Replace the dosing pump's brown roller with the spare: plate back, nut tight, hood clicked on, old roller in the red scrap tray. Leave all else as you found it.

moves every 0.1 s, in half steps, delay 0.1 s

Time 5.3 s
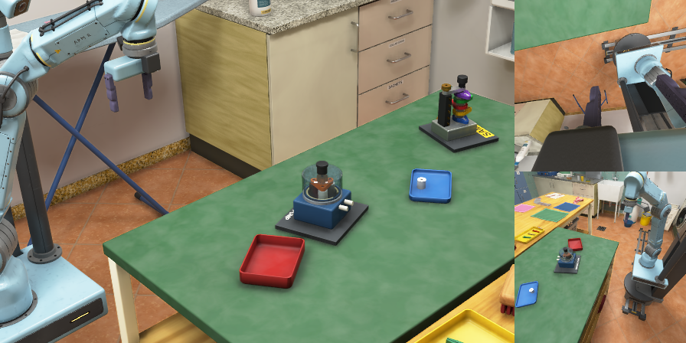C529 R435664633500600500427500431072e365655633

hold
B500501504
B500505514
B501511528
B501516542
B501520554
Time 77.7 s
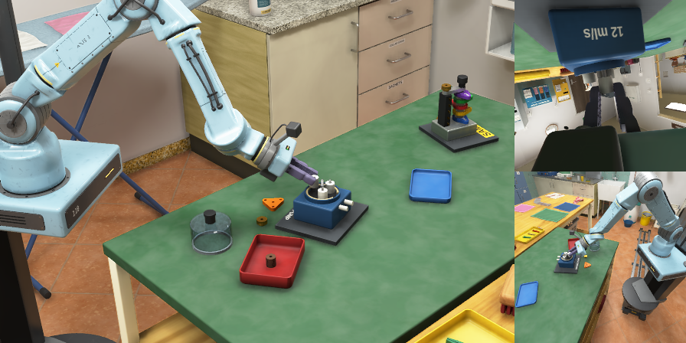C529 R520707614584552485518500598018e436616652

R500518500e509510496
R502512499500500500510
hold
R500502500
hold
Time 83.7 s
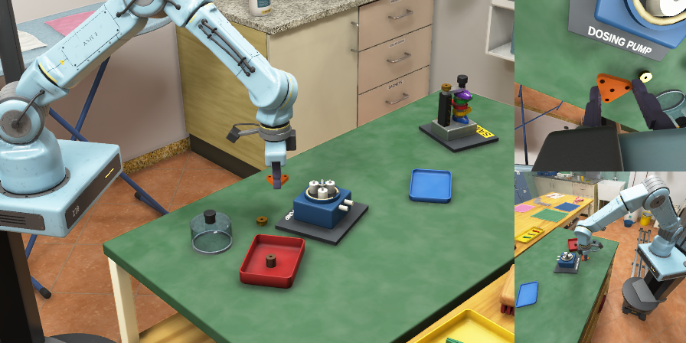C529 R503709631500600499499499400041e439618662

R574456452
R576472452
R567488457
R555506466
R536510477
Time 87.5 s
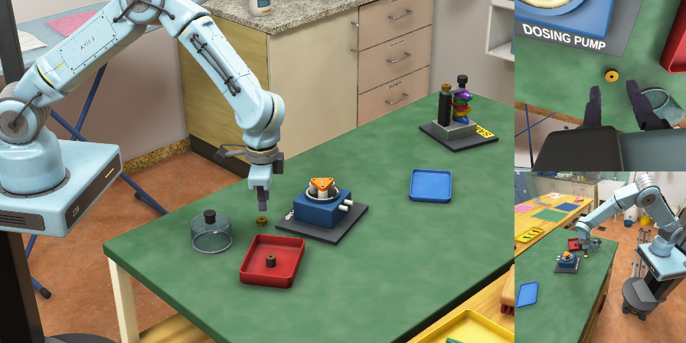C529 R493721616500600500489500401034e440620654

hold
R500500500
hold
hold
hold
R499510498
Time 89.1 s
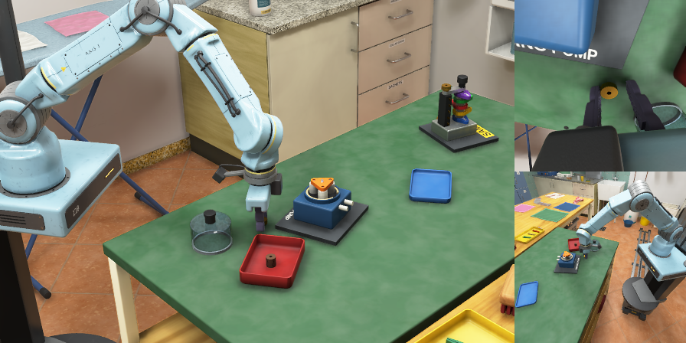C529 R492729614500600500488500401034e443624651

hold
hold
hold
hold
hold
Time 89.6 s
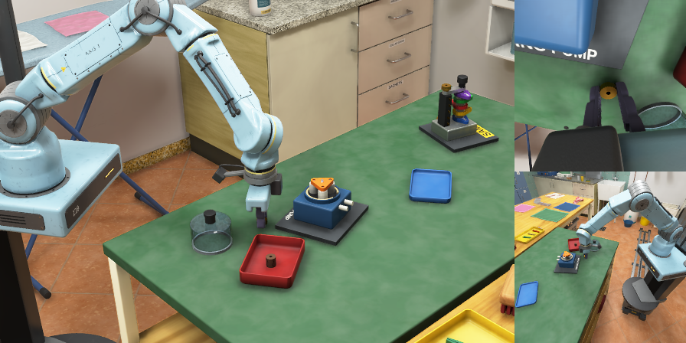C529 R492729614500600500488500401021e443624651

R498480501500482500500
R498460501500460500500
R499440498500434500500
R504430499500412500500
R515430499500404500500
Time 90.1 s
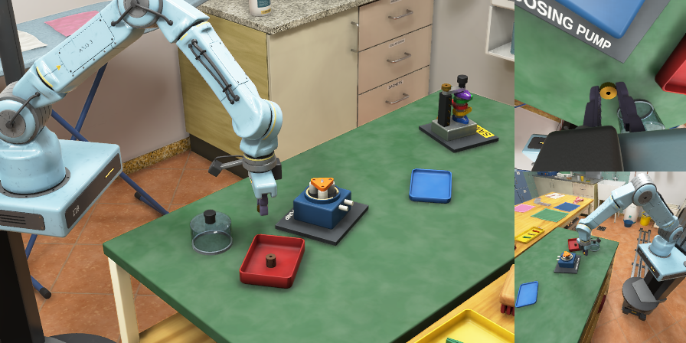C529 R492719614500600500526500403021e438619649

R527438498500402500500e480482476
R542450497500402500500e494500474
R552460497500402500500e506514470
R565468496500402500500
R576476497500400500500
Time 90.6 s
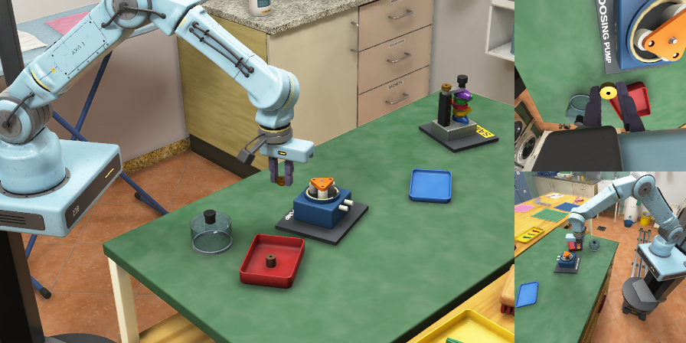C529 R502704614500600500593500463021e434615641

R578484498500402500500
R572490498500406500500
R555502498500420500500
R535510497502438499500
R516508498502466499500
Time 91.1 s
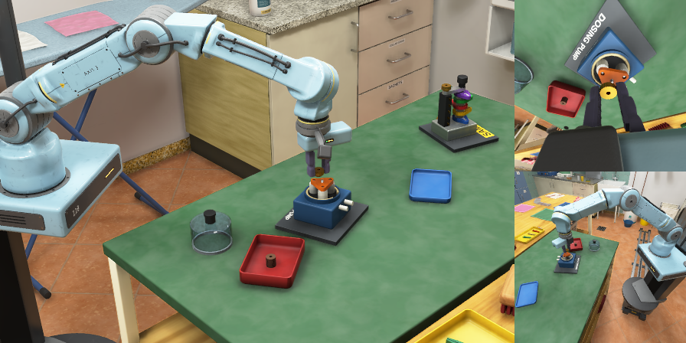C529 R521702613499600500587500549021e444632633

R506502498499488498500
hold
hold
R499504503
R499508503
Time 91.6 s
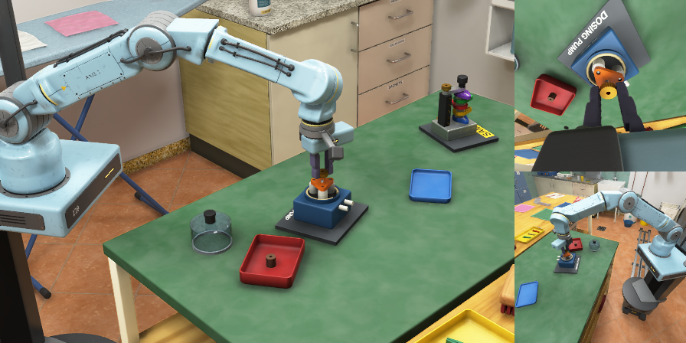C529 R522703613500600500585500553021e444633632

R499508503
R498508501
R500508500
R500510500
hold
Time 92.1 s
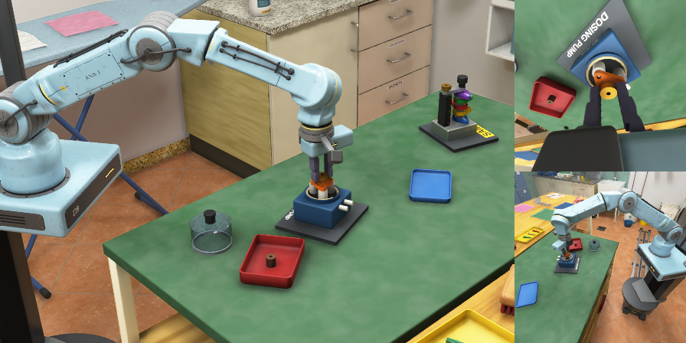C529 R521705613501600500585499553021e444633632

hold
R499508503500526500500
R498508505500554500500
R498508507501580502500
R499508509501596502500
R499508509500604500500e508500533
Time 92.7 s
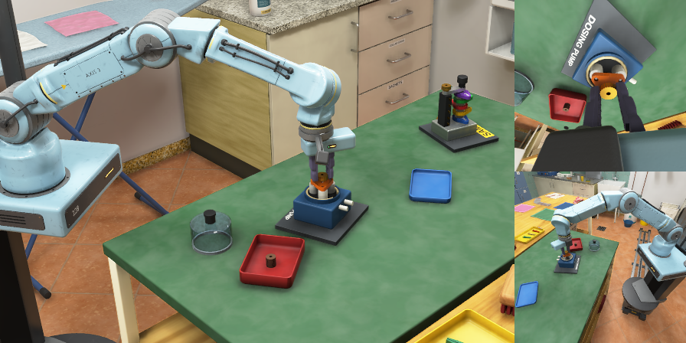C529 R521705614500600500598500520021e445633635

R502508510500606500500
R504508509500610500500
R505508507500612500500
R507506506500612500500
R506506504502612499500
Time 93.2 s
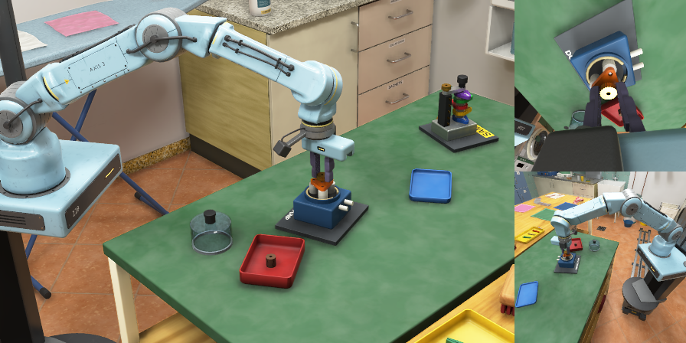C529 R522705617500600500562499421021e447634644

R508506503502614499500
R507506502500614500500
R508506499501614502500
R507506497503614501500
R507506495502614499500e515526516
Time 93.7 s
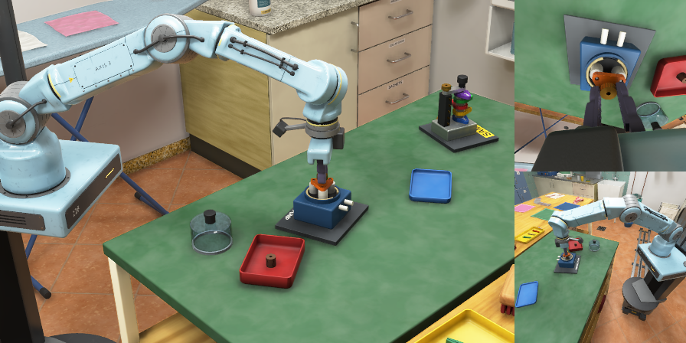C529 R525705617500600499462500407021e451640648

R504506494502612499500e517528517
R504506494502614499500
R502506493502614499500
R501506491502612499500
R499506492502612499500
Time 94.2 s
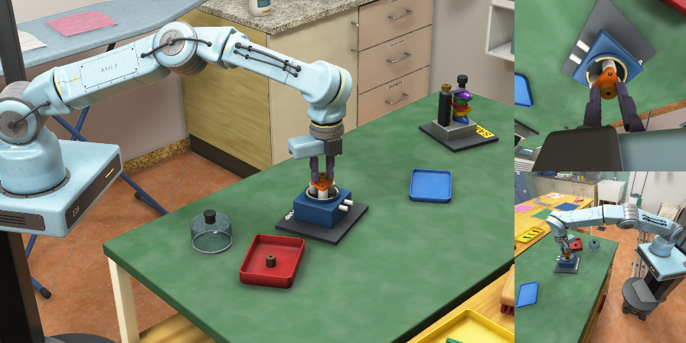C529 R526705614500600499401500487021e454646651

R497506493502614499500
R495506493502614499500
R493506494501614497500
R494506496501612497500
R492506497502614499500
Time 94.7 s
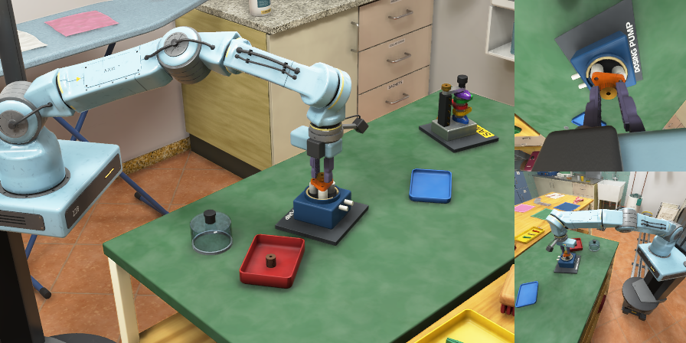C529 R525705612500600500439500580021e455649653

R491506499500614500500
R491506499500616500500e504518528
R492506501499602498500e507518529
R494506502499578498500e507516523
R498506501500548500500
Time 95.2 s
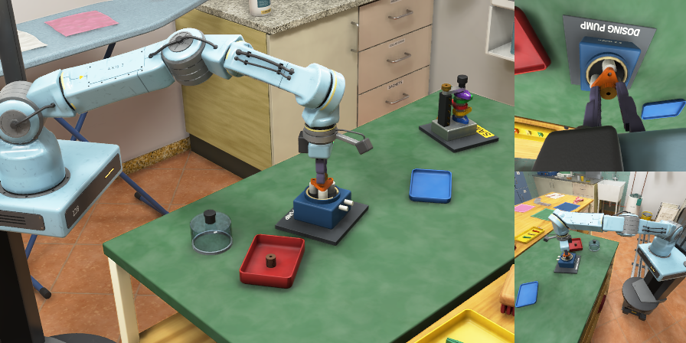C529 R523705612500600500533500594021e456653659

hold
hold
R502506499500502500511
hold
hold
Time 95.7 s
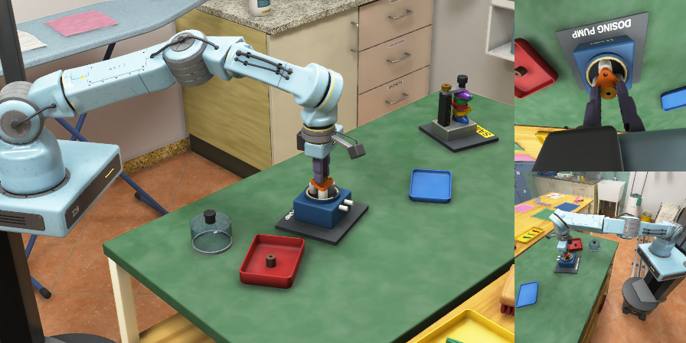C529 R522705612500600500547500588023e456653659

hold
R500498500500498500500
R501498497500480500500
R502500493500456500500
R505500492500428500500
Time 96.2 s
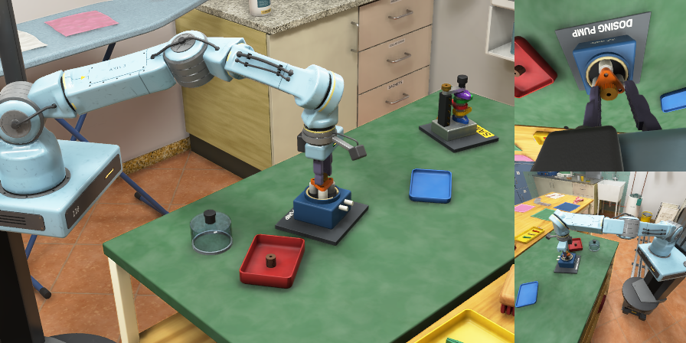C529 R523706612500600500537500593032e456653658

R511500496500404500500
R515498501500392500500
R514500503500388500500
R513498506500388500500
R513498510500388500500
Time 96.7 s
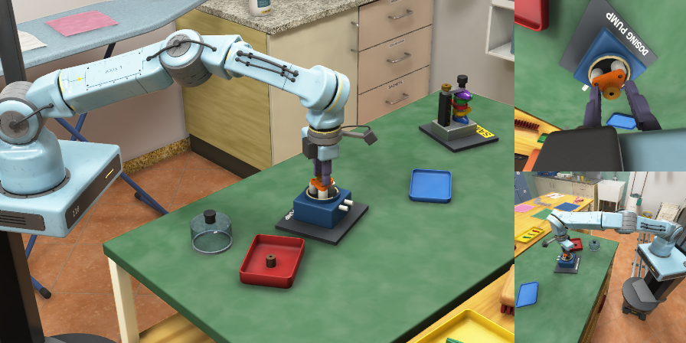C529 R525706611500600500457500590032e455650652

R509500512500390500500
R505500513500388500500e499494496
R503500514498388501500
R501500515498386501500
R497500514500390500500
